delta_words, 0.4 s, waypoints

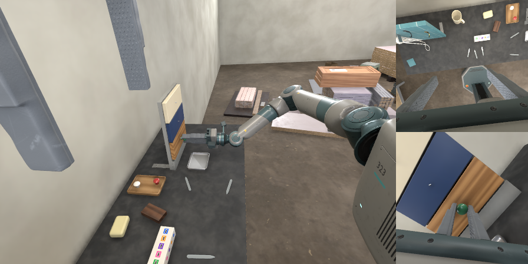R -113 582 918, -99 0 16, 7 89 45, 29. L -86 66 171, 0 100 0, 16 0 99, 128. Base. Camera 691, -4 51 86, 100 8 0

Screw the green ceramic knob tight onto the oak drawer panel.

R away 2 tipnear 58 tipleft 10 close 6 L right 0 tipaway 0 B500500500
